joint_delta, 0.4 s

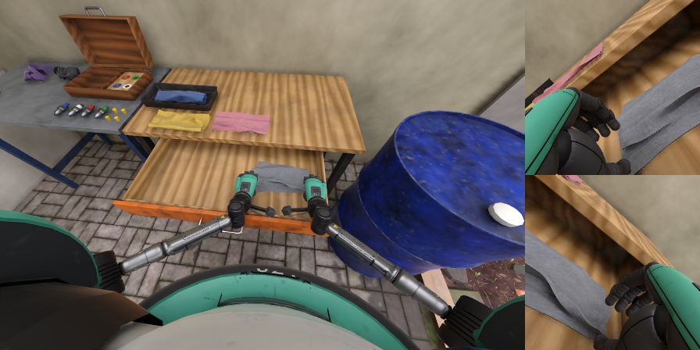R joints 10 31 -52 92 -45 -44 88, 473 -124 731, 45 -1 -89, 89 1 45, 36, tips 15 21 124, 21 72 125, 4 73 125, -13 73 122, -28 75 110. L joints 9 28 -53 93 -46 -46 87, 462 94 734, 45 -2 -89, -89 1 -45, 36, tips 14 -22 124, 21 -73 125, 4 -72 125, -12 -73 122, -27 -75 109. Torso joints 319. Base. Head 7 53. Camera 97 9 1364, 56 7 -83, 12 -99 -1

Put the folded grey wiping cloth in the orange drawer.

R500500500499500500500501t500500500i500500500m500500500r500500500l500500500 L542491502486626489412494t501497500i500501500m500502500r500503500l500503500
